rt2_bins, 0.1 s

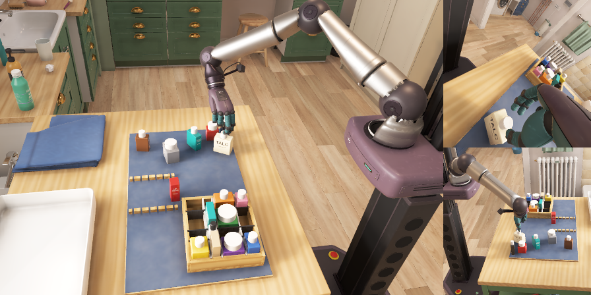R 475 -284 121, 0 1 -100, -22 98 0, 32, tips 14 23 124, 24 71 126, 6 71 126, -10 40 66, -22 40 59. Base. Camera 707 745 872, -17 -76 -63, -98 17 6

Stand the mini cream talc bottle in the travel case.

0 128 128 128 128 128 128 169 128 128 128 128 128 128 128 128 128 128 128 128 128 128 128 128 128 128
